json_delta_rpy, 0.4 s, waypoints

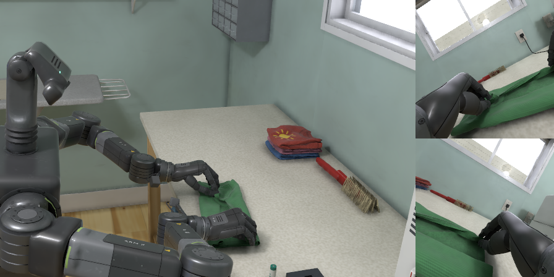R 560 -25 888, 67 16 -72, 74 -10 67, 0, tips 15 37 125, 21 52 126, 4 51 127, -13 47 122, -28 49 109. L 534 190 898, 65 -21 -73, -75 -1 -67, 0, tips 14 -40 125, 22 -51 126, 4 -50 125, -12 -47 122, -28 -49 110. Base. Camera 131 -1046 1638, 27 88 -40, 96 -28 3

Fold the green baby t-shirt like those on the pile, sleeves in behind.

{"right": {"position": {"x": 0.0, "y": 0.0, "z": -0.2}, "thumb": {"thumb_x": 2.1, "thumb_y": 20.7, "thumb_z": -7.8}, "index": {"index_x": -0.6, "index_y": -10.3, "index_z": -4.3}, "middle": {"middle_x": 0.8, "middle_y": -7.5, "middle_z": -3.9}, "ring": {"ring_x": 0.0, "ring_y": 1.0, "ring_z": 0.0}, "little": {"little_x": 0.2, "little_y": 0.8, "little_z": 0.0}}, "left": {"position": {"x": -0.9, "y": 0.2, "z": -1.1}, "thumb": {"thumb_x": 3.1, "thumb_y": -18.4, "thumb_z": -7.3}, "index": {"index_x": -2.5, "index_y": 12.1, "index_z": -4.6}, "middle": {"middle_x": 0.2, "middle_y": 3.2, "middle_z": -2.1}, "ring": {"ring_x": -0.5, "ring_y": -1.0, "ring_z": 0.0}, "little": {"little_x": 0.1, "little_y": -0.5, "little_z": 0.0}}, "base": {"forward": 0.3, "left": 0.0, "turn_left": 0.0}}
